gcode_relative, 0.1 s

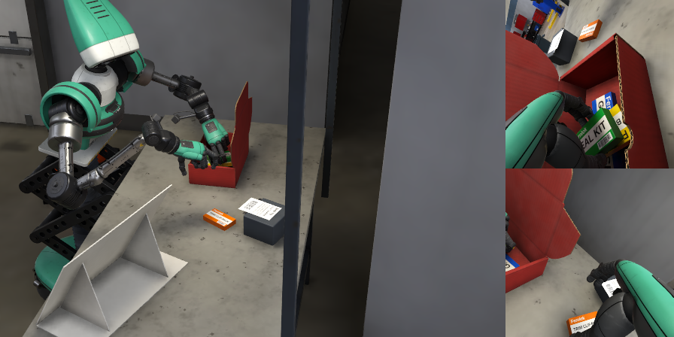R 541 -273 952, 10 25 -96, 89 41 19, 78, tips 14 0 124, 23 94 126, 7 93 125, -10 40 66, -21 39 60. L 526 14 828, 26 15 -95, -54 84 -2, 45, tips 15 -14 124, 24 -74 125, 6 -74 125, -11 -43 56, -22 -42 51. Base. Camera 1139 -2025 2071, -20 83 -52, 97 23 0

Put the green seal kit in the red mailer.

T1 G91 G1 X0.0 Y0.0 Z0.0 A0.0 B0.0 C0.0 S78.7
T2 G91 G1 X0.2 Y-0.4 Z0.3 A0.0 B0.0 C0.0 S42.3
T2 M100 (thumb) -1.1 20.0 3.1
T2 M100 (index) 0.6 -6.0 1.0
T2 M100 (middle) 0.3 -11.1 3.1
